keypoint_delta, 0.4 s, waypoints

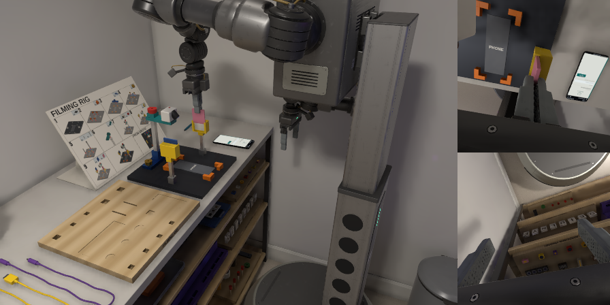R 234 677 1334, 0 100 0, -51 0 -86, 110. L -120 495 1240, 2 100 0, 42 0 91, 3. Base. Camera 703, -1 48 88, 100 2 0

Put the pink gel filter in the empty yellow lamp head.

R500500500 L501510499498501496501500504 B500500500
